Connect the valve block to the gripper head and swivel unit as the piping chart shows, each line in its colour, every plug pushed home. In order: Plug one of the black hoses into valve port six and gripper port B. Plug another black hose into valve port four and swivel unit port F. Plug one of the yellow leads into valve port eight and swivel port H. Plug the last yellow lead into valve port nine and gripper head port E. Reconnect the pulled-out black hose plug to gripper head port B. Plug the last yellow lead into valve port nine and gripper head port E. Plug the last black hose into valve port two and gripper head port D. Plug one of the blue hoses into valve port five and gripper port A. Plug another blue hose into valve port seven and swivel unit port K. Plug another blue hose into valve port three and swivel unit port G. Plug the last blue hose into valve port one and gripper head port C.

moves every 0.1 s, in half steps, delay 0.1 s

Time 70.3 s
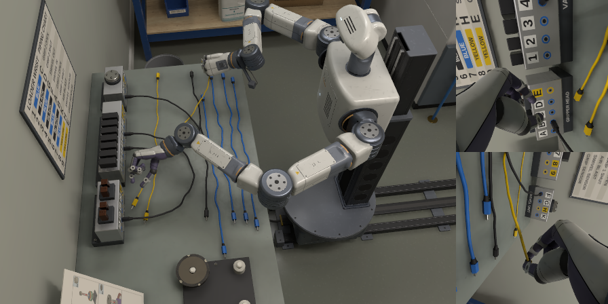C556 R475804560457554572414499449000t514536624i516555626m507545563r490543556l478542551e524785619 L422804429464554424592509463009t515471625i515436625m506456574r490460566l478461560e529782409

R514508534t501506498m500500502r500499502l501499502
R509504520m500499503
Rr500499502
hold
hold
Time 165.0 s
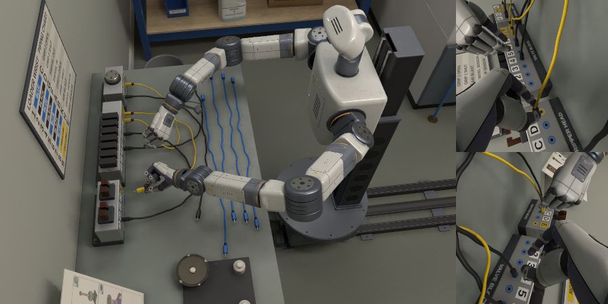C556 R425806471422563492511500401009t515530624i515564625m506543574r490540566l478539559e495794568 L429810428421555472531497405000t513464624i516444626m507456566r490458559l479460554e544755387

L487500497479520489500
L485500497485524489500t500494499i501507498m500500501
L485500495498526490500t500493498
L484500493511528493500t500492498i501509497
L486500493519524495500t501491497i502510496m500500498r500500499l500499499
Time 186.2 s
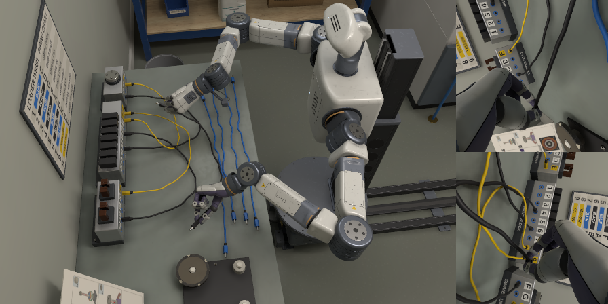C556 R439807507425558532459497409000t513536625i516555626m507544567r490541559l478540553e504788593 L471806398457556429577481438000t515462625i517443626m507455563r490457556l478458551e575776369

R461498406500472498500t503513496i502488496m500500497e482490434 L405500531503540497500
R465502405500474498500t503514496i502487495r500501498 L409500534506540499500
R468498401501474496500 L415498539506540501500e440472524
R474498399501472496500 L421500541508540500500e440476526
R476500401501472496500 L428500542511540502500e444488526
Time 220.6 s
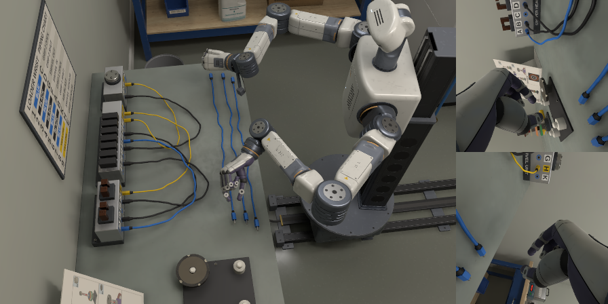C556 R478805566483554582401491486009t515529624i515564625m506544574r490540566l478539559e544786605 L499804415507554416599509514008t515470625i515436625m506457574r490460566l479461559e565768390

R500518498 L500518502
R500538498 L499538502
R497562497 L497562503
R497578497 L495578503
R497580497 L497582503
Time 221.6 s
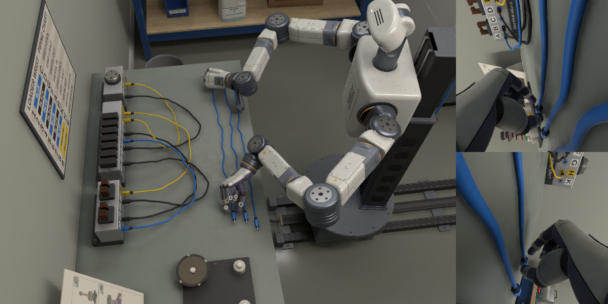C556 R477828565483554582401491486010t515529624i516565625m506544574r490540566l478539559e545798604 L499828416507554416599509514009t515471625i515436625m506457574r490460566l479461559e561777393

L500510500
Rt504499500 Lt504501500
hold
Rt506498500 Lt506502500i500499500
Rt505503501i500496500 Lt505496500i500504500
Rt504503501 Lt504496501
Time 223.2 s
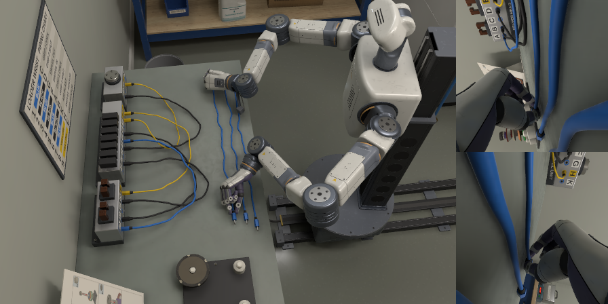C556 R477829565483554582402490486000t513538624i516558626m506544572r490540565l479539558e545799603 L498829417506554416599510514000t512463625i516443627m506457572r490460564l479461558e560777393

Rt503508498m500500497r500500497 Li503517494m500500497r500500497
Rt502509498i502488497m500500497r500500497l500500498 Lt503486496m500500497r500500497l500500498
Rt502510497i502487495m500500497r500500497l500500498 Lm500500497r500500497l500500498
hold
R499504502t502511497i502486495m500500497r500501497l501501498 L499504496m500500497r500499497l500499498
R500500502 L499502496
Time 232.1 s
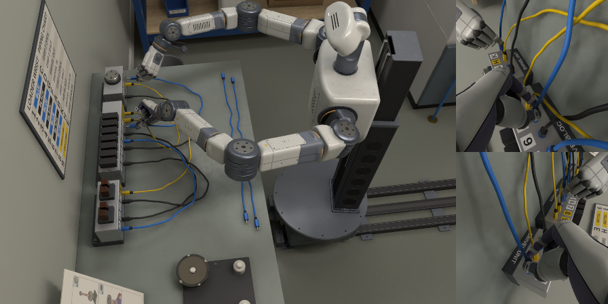C556 R406815556422563503509515402000t514537625i516557626m507544567r490542559l479540553e514786608 L413815496424562479514484402000t514463625i516444627m506456566r490458559l479459553e505764423

R493500504 L495500495
R493500506 L494500493
R493500506 L494498493
R496500501499500506500 L495500495499500506500
R498502500499498513500 L498502499499502513500
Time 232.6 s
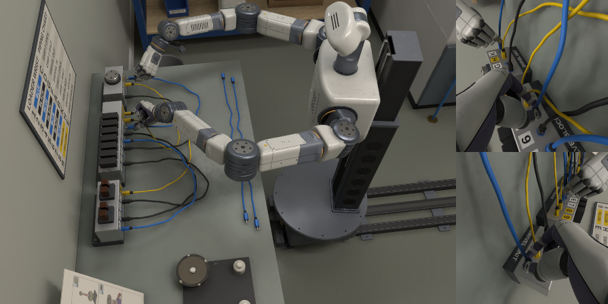C556 R404816556422563503509515402000t514537625i516557626m507544567r490542559l479540553e513786606 L412816495424562479514484402000t513463625i516444627m506456566r490458559l479459553e505765423

R500504500499494523500 L500506500497506521500
R500506500497492530500 L500506500496508528500
R500506498496492534500 L500508500495508532500t502490497i502511497m500500501l500500501
R500508500496492534500i501493498 L500506500497506531500
R500506500499494529500t501509497i501492498 L500506500496506528500
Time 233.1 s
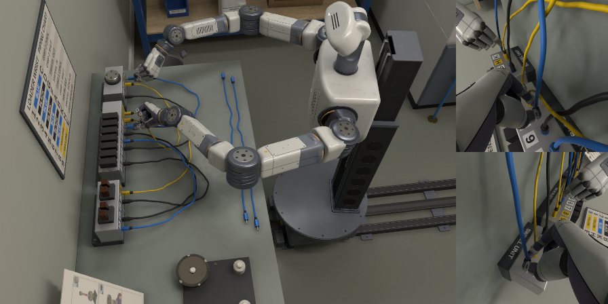C556 R404816556411546498511515402000t515537625i516557626m507544567r490542559l479540553e517793611 L412816495413545482512484402000t514463625i516444627m506456566r490458559l479459553e506771419

R498506500499496521500t500510496i501491497m500500499r500500499l500501499e515526511 L498504499497506521500t502489497
R498502500499498513500t500511496i501490496m500501498r500501498 L498502499497504513500t502489497i501509497
Rt501512496i502488496m500500497l500501498 Lt502488497i501510497m500500499l500500499
R498500500t502513496i502488496m500500498r500501498 L498500499500500502500t502486496i502511496r500499499
Rm500500498 Lt502484496i502512496m500499498r500499498l500500498
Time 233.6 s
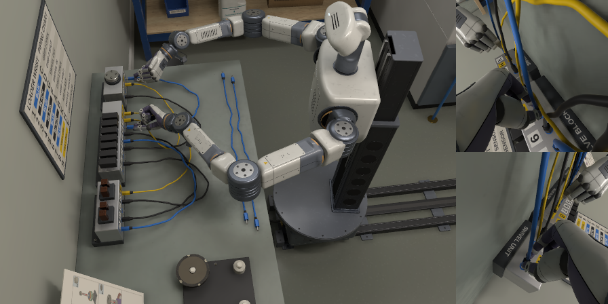C556 R404816556405530494511516402000t514537624i516556625m507545565r490543557l478541552e520799614 L412816495406531484511484402000t514465626i516446626m506456567r490458559l478459554e507780415

Lt502483495i502513495m500499498
Lt502481494i501514495m500499498r499499498l500499498
L496502501t503480494i502514495m500500498
L497502503t503480494
R498500499 L495500505m500500499
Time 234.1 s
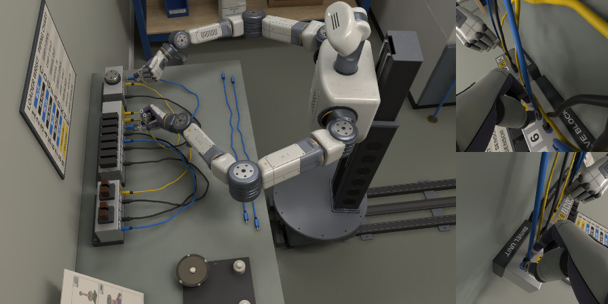C556 R404816556405531494511516402000t515537625i516556626m507545563r490543556l478541551e520799614 L412816495406530484511485402000t514466626i516447626m506455564r490457557l478458551e507780415

R495502497 L495500505
L493500506
R491502498 L490502502
R489502498 L487504499
R485502499 L485504497
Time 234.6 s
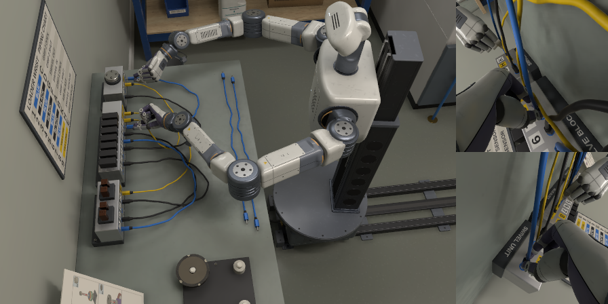C556 R404816556405531494511516402000t515537625i516556626m507545563r490543556l478541551e520799614 L411816496406530484511485402000t514466626i518447626m506455563r489457556l478458551e506780416

R483504498 L481504496
R481504498 L481504496
R481504498 L480504494
R477506497 L476506493
R475508498 L474508494
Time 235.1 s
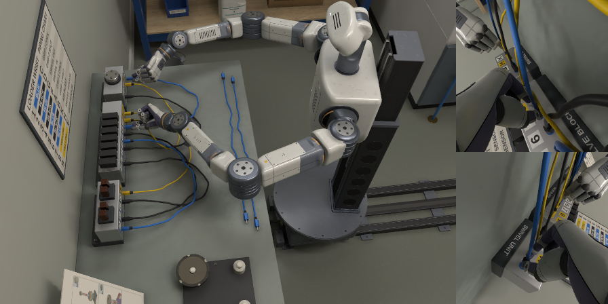C556 R402816555405530494511516402000t516537625i516556626m507545563r490543556l478541551e519800611 L410816496406530484511485402000t514466626i518447626m506455563r489457556l478458551e506780417

R475506498 L472508494
R473508498 L471508492
R477508499 L476508495
R485508499500500500500t499511497i501491497 L482506494
R488508501 L485506495e499488504
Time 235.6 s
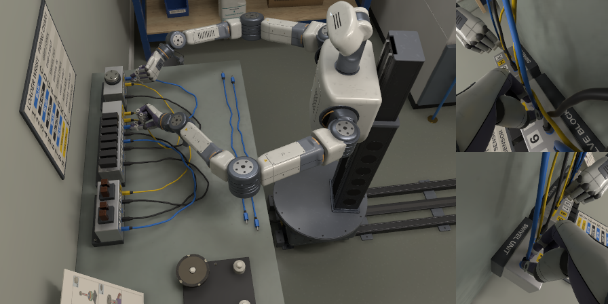C556 R401816555405530494511516402000t516537625i516556625m507545563r490543556l478541551e518800610 L408816496406530485511485402000t515466626i518447626m506455563r489457556l478458551e506780418

R492506500t499510497i501492497m500500502r500499501l501500501e500498502 L489506496e499490502
R496506501e501496504 L494504499
R498504500e505496505 L496502501
Rt501511497i502490497e502500501
R498504500t501512496i502489496
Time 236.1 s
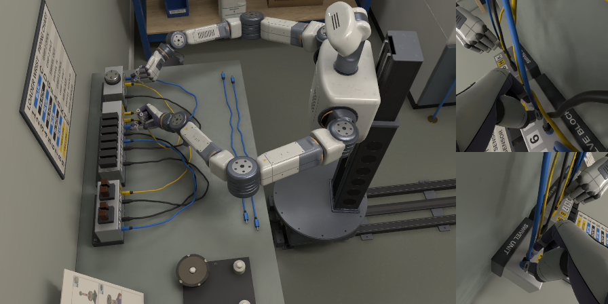C556 R401816555405530494511516402000t516537625i516556625m507545565r490542557l479541552e518799611 L409816496406530484512485402000t514466626i518447626m506455563r489457556l478458551e506779417

Rt501513496i502488496m500500499r500501499
hold
Rt500508497i501492497l500500499 L496502501t502480494
R500504500t500503499i500497499r500499500l500500499 L498502500t501486495i500508497m500500502r500501501l501500501
Rt500499500i500501500m500500501l500500501 L500502502t501496497i499497499m500501506r501502506l501501503
R502498501t500497500i500503500l500500501 L500496502t501503498i498487501m500503509r500501506l501502507
R502490501t501495500i500505500 L502488501t501504499i498489499m500501509r500501504l500502504
R504476501t500493500i499507500m500500502r500499504l500500502 L505476503t501505499i498490498r500500502
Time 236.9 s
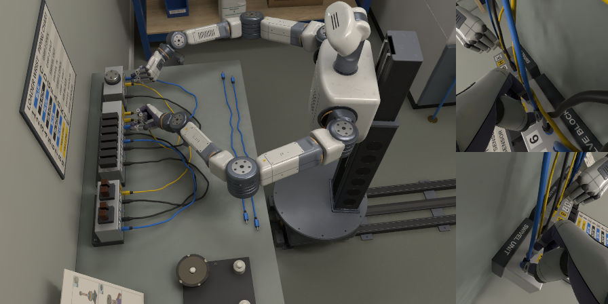C556 R402816555405531494512516402001t515535625i516558626m507545565r490542557l478541552e519799612 L409816496406530484512485402001t514466625i516444626m506457569r490459561l479459555e506779417

R513464501t500496500i499505500m500499507l501497503 L511466504t500503500i499494498r500500502l500500502
R525454502l501498504 L525456502t500501500i500498500r500500502
R536450504m499501504r500500502l500499502 L536450504i500501501r500500502
R534456504m499500502r500500502l500500502 L536456504l501500501
R528470504i500499500m499500502r500500502l500500502e514474525 L526468504r500501501
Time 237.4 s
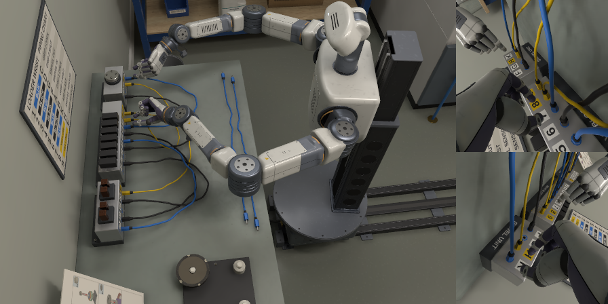C556 R406807556405531494511516402010t515530625i515564626m507544571r490541561l479539556e521794617 L413807497406530484511484402010t515471624i515434625m506457574r490459564l478460558e507772415

R513486501r500500502l501499502 L513486501i500501500r500501501
Rm500500502r500500502l500500502 Li500501500l500501501
R500500500r500500502
hold
Rr500499501 L500500498500498500500
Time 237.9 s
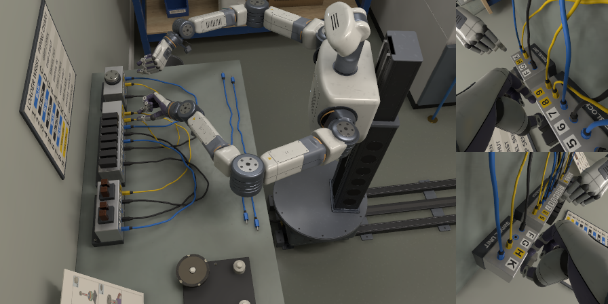C556 R410803556405531494512516402009t515530625i515564626m506544574r490541565l478539559e523791620 L417803497406530484511485402009t515471624i515436625m506457574r490460566l479461560e509770413

R502500500499502496500l501500501 L504500491502494500500
R506498501498506492500 L511498479506490501500
R515494501495512487500 L520496462515482501500
R519490502493516481500 L526496446519474504500
R523490501492518475500 L532496437522470505500
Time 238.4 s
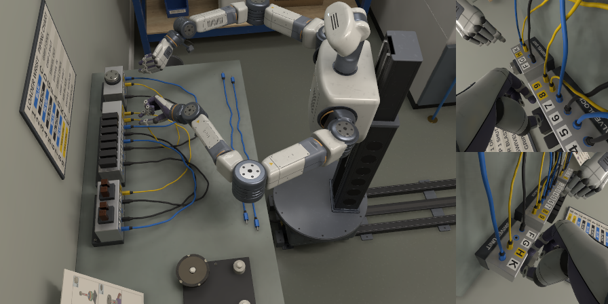C556 R412802557407537498507513401009t515530625i515564626m506544574r490540566l479539560e524788621 L420802491408531477521491403009t515471624i515436625m506457574r490460566l478461560e510773410

R523492501492520475500 L533496432522468505500
R523492501492522475500 L533496432520466506500e528522461
R523492503490522476500 L533496432518464506500
R523492503489524478500 L535494430518464506500
R525496502490526482500 L535496430515464505500
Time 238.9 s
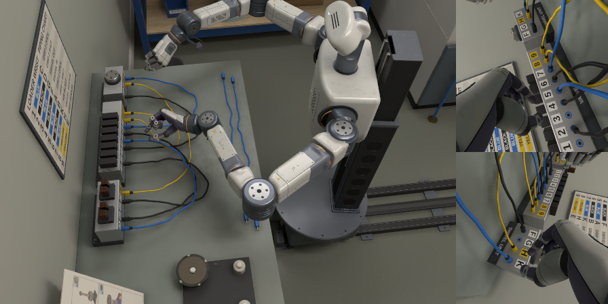C556 R418801558418556511490505401009t515530625i515564626m506544574r490540566l479539560e525779623 L429801473416533457548510413009t515471624i515436625m506457574r490460566l478461560e517780400

R525496500490530484500 L532498429514462505500
R525496500489532486500 L532500429514462505500
R525502500489534490500 L533504431511462504500e515500484
R525504500490536494500e505490503 L533504431510462500500e513498487
R525506500493538497500e502492501 L531504433508462498500e510500489
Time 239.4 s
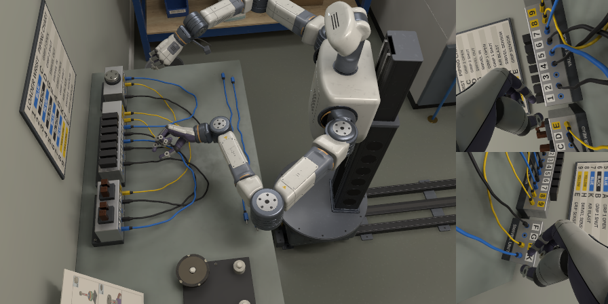C556 R425801559430567526464499407009t515530625i515564626m506544574r490540566l479539560e526775624 L438801454432537436573522435009t515471624i515436625m506457574r490460566l478461560e523784394

R523502501494538501500e497494497 L530504435507462496500
R522506499496540501500 L528506438505464497500
R518506500497540503500 L525504441505466495500
R518506498499540506500 L523504443505468495500
R518506496502540508500 L523502443504468493500
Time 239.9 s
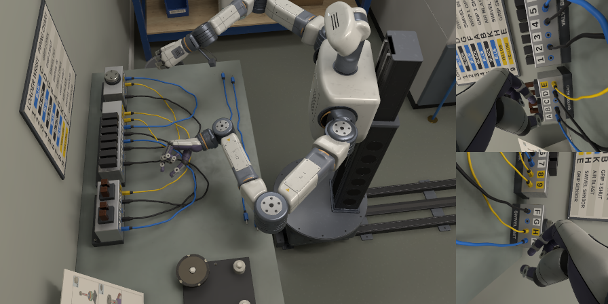C556 R431802560442568545434494425009t515530625i515563626m506544574r490540566l479539560e525774622 L447802437456543421590523462009t515471624i515436625m506457574r490460566l478461560e525784391

R518504496503540505500 L522504445504470493500
R516504498505540505500 L521504448504472491500
R516506498507540504500 L521504450504474491500
R514508497510540506500 L521502452504474491500e507492494
R514508497509540504500e469492448 L520502452504474491500e507490494
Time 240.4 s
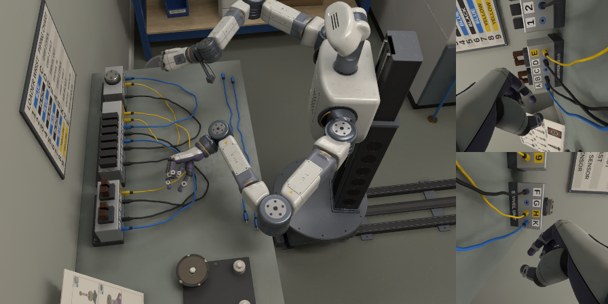C556 R436803560458563566413492452009t515530625i515563626m506544574r490540566l479539560e518774614 L453803423480549415598518487009t515471624i515436625m506457574r490460566l478461560e528784389

R512506497509538504500e471490445 L520502452506474490500
R512504499509538504500 L518502455506476490500
R510504500509534502500 L517502457506478492500
R508504500508526500500 L513502468505482495500
R506504499506518501500 L509502477503488495500
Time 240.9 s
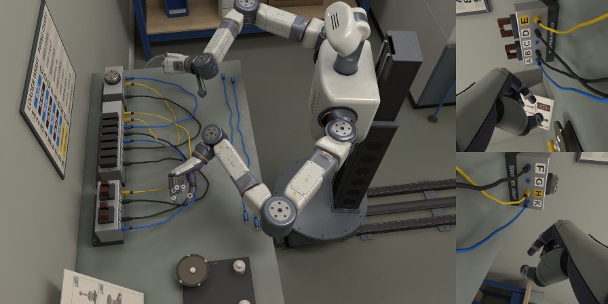C556 R440804560480556580402491482009t515530625i515563626m506544574r490540566l479539560e511773601 L459804411502554416599510509009t515471624i515436625m506457574r490460566l478461560e530783387

R504502499
hold
hold
L500500500
B499500500
B492499500
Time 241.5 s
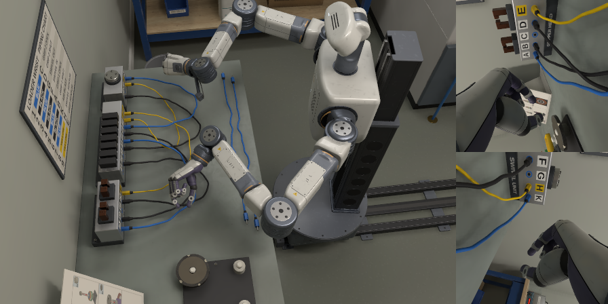C556 R441804560484554583401491487009t515530625i515563626m506544574r490540566l479539560e510774597 L460804409506554416599509512009t515471624i515436625m506457574r490460566l478461560e531783387

B480496500
B465493500
B452492500
B443491500
B438489500
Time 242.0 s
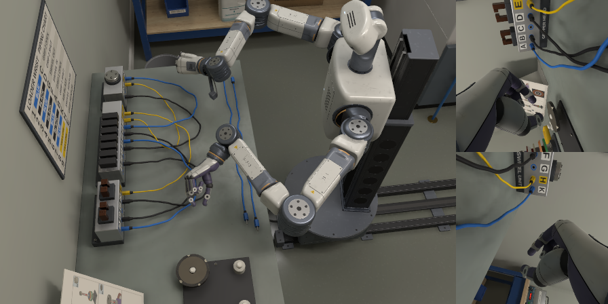C556 R456805562484554582401491487009t515530625i515563626m506544574r490540566l479539560e522774599 L475804411506554416599509512009t515471624i515436625m506457574r490460566l478461560e543783388

B438488500
R499500502500502500500 B442490500
B451492500
B462493500
B476495500
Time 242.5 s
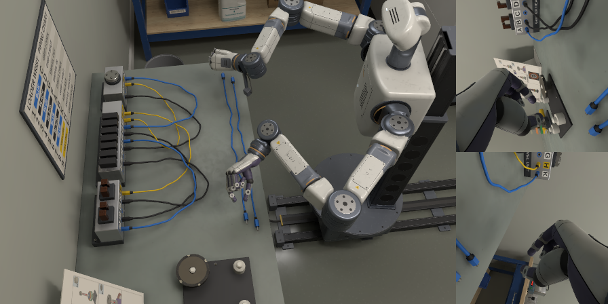C556 R487804565485554583401491488009t515530625i515563626m506544574r490540566l479539560e553774602 L506804414505554416599509512009t515471624i515436625m506457574r490460566l478461560e574783392

hold
hold
hold
hold
hold
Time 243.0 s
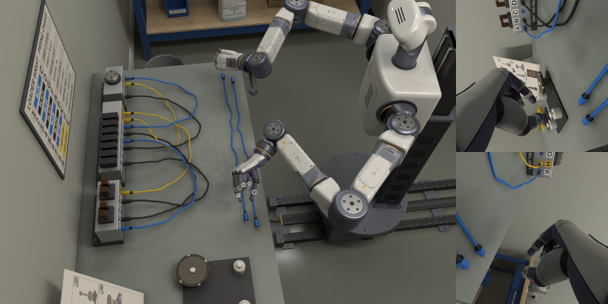C556 R489805566485554583401491488009t515530625i515563626m506544574r490540566l479539560e559774603 L509805415506554416599508512009t515471624i515436625m506457574r490460566l478461560e580783392

hold
hold
hold
hold
hold
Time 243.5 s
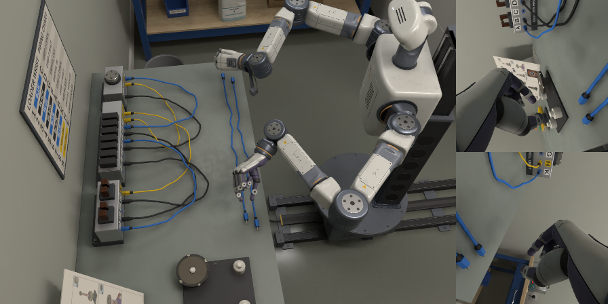C556 R490804566485554583401491488009t515530625i515563626m506544574r490540566l479539560e559774603 L509804415505554416599509512009t515471624i515436625m506457574r490460566l478461560e580783392

R500518500i500501500 L500518502
R500540498 L499538502
R497566497 L497564503
R497578495 L497578503
R497580497 L497580503
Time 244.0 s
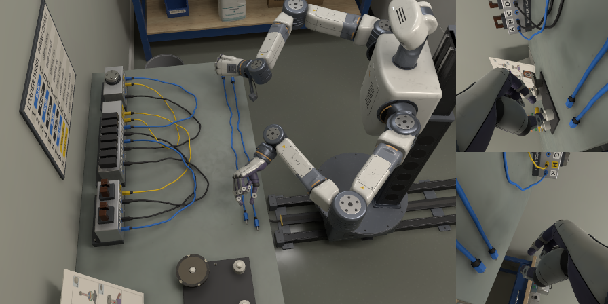C556 R490814566485554583401491488009t515530625i515564626m506544574r490540566l479539560e558778602 L509814416506554416599509512009t515471624i515436625m506457574r490460566l478461560e580786393

R500572498e499530496 L499572502
R500558498500498500500 L500556502
R500540498 L500540500
R500526500 L500524500e499504502
R502516500 L500518500e495500505
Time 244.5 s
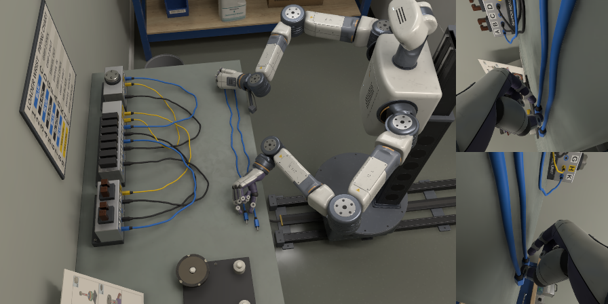C556 R489829565484554583401491487009t515530625i515564626m506544574r490540566l479539560e558786601 L509829416506554416599509512009t515471624i515436625m506457574r490460566l478461560e580792394

R500510502
Rt503498500
R499506502t505497500 Lt505502501
hold
Rt506497501 Lt506502501i499499500
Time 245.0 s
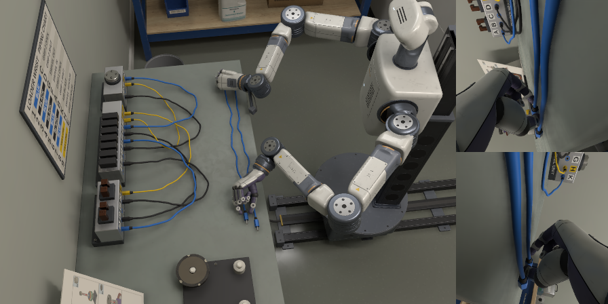C556 R490830565484554583401491487008t512531624i515564626m506544574r490540566l479539560e558787601 L509829416505554416599509512008t511470624i515436625m506457574r490460566l478461560e579792394

Rt506499501i500497500 Lt506499501i500502500
Rt504503501i500494500 Lt504496500i500504500
L500506498t504495500i501505500
Rt503504501i501493500 Lt503495500i500505500
Rt503505500i501492499 Lt503495500i500505500
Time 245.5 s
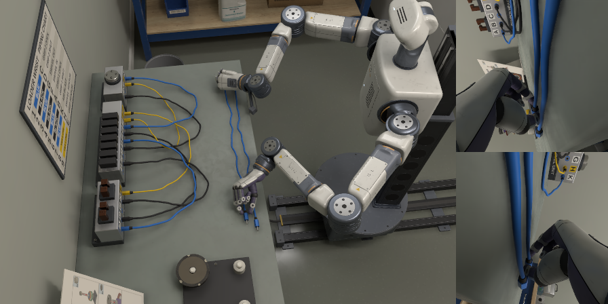C556 R490830565484554583401491487005t512532624i515561626m506544574r490540566l479539560e558787601 L509829416505554416599509512005t512468624i515439626m506457574r490460566l478461560e579792394

Rt503507500i501491499 Lt503495500i501506500
Rt503507500i501491499 Lt503494500i501507500
Rt503505498i501492497l500500499 Lt503499500i501506499
Rt504508497i502489496m500500497r500501498l500500498 Lt503495498i501508497m500500499l500500499
Rt504509496i502490496r500500497l500500497 Lt503492497i502510496m500500497r500500497l501499498
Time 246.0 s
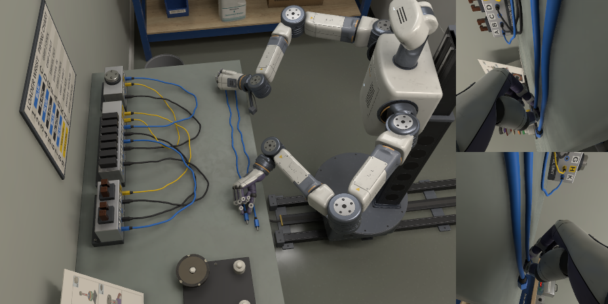C556 R490829565484554583401491487000t512535625i516555626m506544574r490540566l479539559e558787601 L509829416505554416599509512000t512464625i516442627m506457574r490460566l478461560e579792394

Rt504515496i502488496m500500497r500500497 Ll501500497
Rt504516496i502488496m500500497r500500497l501500497 Lt503491498i502512496m500500497r500500497l501500497
Ri503486495m500500497r500500497 Li502513496m500500497r500500497
Lt503490497i503514495m500500497r500500497l500500498
Rm500500497r500500497l500500498 Lt503489497i503515495m500500497r500500497l500499498
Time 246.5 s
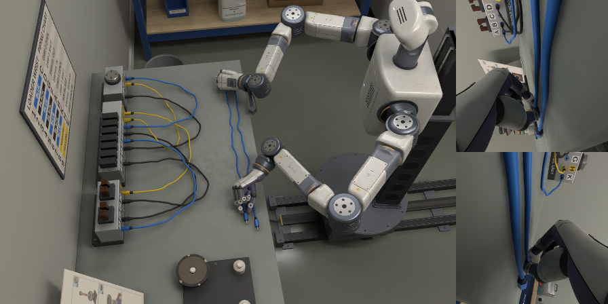C556 R490829565484554583401490487000t513535625i517553626m506544569r491540561l479539555e558787601 L509829416505554416599510512000t513462624i516442626m506456570r490460562l479461556e579792394

hold
R500508500t503516495m500500497r499501497l500501498 L500506498t502490497m500500497r500499497l501499498
R500504500 L500502498
R500498500i501486495m500500497l500501498 L500496500m500500497l500499498
R502490500500498498500 L500488500500502498500
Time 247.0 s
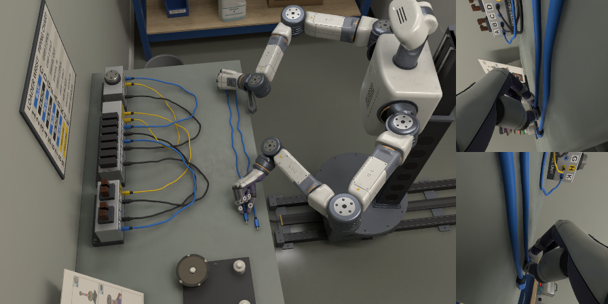C556 R489829565484554583401491487000t513535625i518553626m506544565r490541557l479540552e558787601 L509829416505554416599509512000t514462624i517443626m506456566r490459558l479460553e579792394

R503476497500490498500m500501498r500501499l500501499 L500476502500510500500m500499498r500499499
R503464497500482500500t503512497i500490497r500502499 L503464503500518500500t501493498i500509497l500499499
R505458495500474500500t503510498i500493498m500500501r500502500 L506456507500528500500t502494499i500508498m500499500r499498500
R505456495500468500500m500499502r500501502l500500501 L504454509500534500500m500500502r499499501l500500501
R504454493500464500500m500499503r500500502l501500502 L504454509500538500500
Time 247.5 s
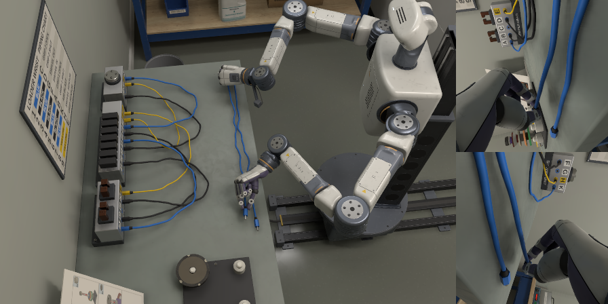C556 R490822564473554580404491473000t513534626i516553626m506545564r490542557l478541551e560783606 L509821417493554416600509497000t514464625i516444626m506455564r490458557l478458551e583789391

R506456492498464500500r500499502e526472549 L504458507500536500500m500501502r500501501l501501502
R505464495498472500500e521474536 L503466505502530500500t501492497i501509497
R503476497500480500500t502511497i502491497m500500501 L503476503502522500500
R501488498500488500500 L500486502500512500500t501493497i501507497
Ri501491497l500499501 Lt501493498r500500501
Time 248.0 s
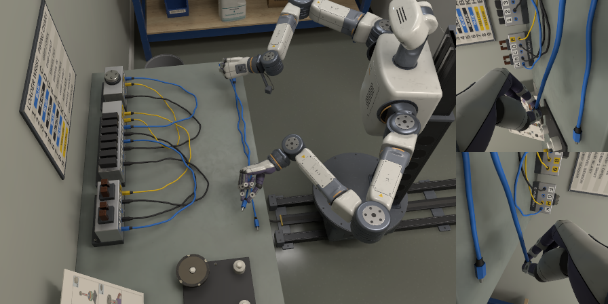C556 R490813562454554570414491450000t514535626i517554626m506544566r490542559l479541553e565776616 L509812419471554421595509471000t514464625i516444626m506456566r490459559l479459553e594785384

Lm500500501
hold
hold
B503501500
B513503500
